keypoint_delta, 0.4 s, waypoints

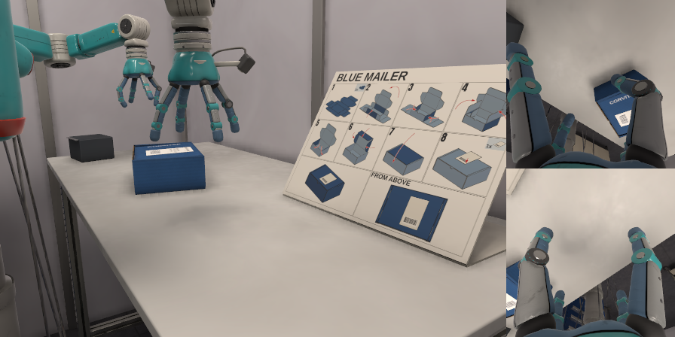R -95 76 666, 0 100 1, -84 1 -55, 126, tips 0 -72 123, 73 0 123, 0 73 123, -73 0 123. L -334 53 1196, 3 100 -7, 84 2 54, 79, tips 0 46 123, 96 0 109, 0 -46 123, -96 0 109. Base. Camera 244, 0 21 98, 100 2 0

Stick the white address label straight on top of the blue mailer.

R500500500496500498504500503t500501500i500500500m500500500 L488493527520501517480499481t500514500i500500500m500487500r499500499 B500500500
